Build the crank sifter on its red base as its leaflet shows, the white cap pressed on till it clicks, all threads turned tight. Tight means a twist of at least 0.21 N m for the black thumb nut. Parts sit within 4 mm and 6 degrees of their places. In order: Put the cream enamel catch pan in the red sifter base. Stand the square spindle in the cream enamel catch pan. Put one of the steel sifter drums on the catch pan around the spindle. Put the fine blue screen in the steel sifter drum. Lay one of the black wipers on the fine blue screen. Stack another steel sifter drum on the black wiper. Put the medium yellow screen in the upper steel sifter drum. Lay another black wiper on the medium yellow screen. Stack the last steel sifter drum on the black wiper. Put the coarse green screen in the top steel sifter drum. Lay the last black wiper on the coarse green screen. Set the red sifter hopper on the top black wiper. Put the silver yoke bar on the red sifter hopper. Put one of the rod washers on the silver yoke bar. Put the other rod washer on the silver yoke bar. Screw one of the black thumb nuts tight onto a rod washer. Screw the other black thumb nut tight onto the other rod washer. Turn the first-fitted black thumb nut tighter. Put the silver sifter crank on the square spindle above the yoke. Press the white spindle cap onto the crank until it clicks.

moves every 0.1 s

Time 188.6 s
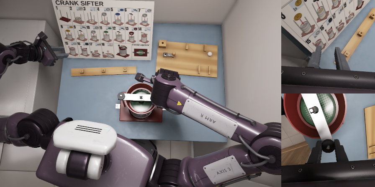C576 R520725300499600500540500592027e575635249 L416749359552578535557499418029e348707269

R502500497500558500500
R502500496500558499500
R501500496500558499500e502504506
R501500496500557500500e501503504
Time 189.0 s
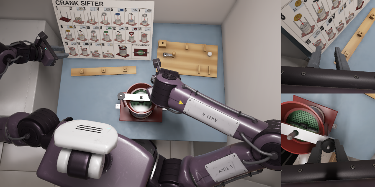C576 R520725301499600500596500526027e576637251 L416748359552578535557500418029e348707269

R501500496500557500500e502505505
R501500495499558499500e502505506
R500500495499558500500e502505506
R500500495499557500500e498498501
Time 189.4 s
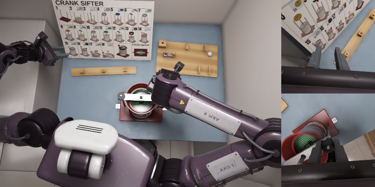C576 R520725300500600501581501441027e578640252 L416748359552578535557500418029e348707269

R500500496499557500500e496496501
R499500496499558500500e499502503
R499500496499557500500e501505505
R499500496499557500500e498498501
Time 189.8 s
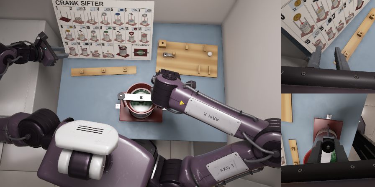C576 R521725300500600501506501400027e578640252 L416748359552578535557500418029e348708269

R499500497499557500500e497496500
R499500497499557500500
R499500497500558500500e502504504
R499500498500558500500e497496499
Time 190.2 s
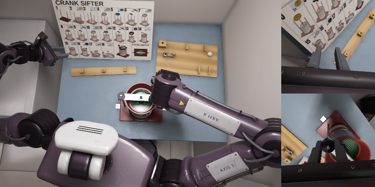C576 R521725300500600500426500433027e578640253 L416748359552578535557500418029e348707269

R499500498500557501500e498497499
R499500498500555501510
R500500498500542500500
R500500499500523500500
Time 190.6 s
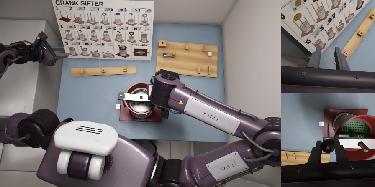C576 R520725300500600500400500498028e578640253 L416748359552578535557500418029e348707269

R500500499500489501500e498498498
R500500498500458501500
R501499498500445500500
R501499499500442500500e495492497
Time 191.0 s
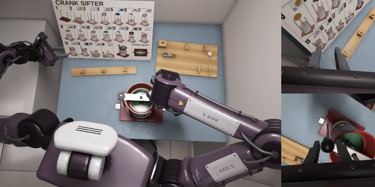C576 R520725300500600500420500440037e577639252 L416748359552578535557500418029e348707269

R501499499500442500500
R500499498501443500500e495493496
R500500498501443500500
R501500498500442500500e494494496
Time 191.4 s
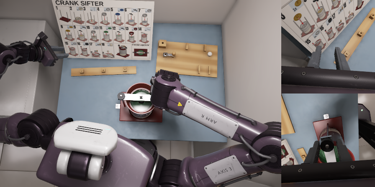C576 R520725300500600500496500400037e575636250 L416748359552578535557500418029e348707269

R501500499500442500500
R501499499500442500500e494493496
R501499499500443500500
R500499499500443501500
